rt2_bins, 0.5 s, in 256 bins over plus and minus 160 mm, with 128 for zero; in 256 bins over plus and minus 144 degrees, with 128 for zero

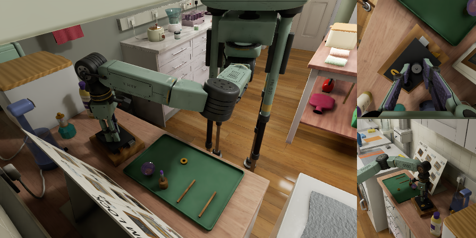R 641 -357 75, 0 0 -100, 94 34 0, 31. Base. Camera 1054 85 549, -72 -33 -61, -37 93 -6

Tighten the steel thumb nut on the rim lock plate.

0 128 128 128 128 128 146 190 128 128 128
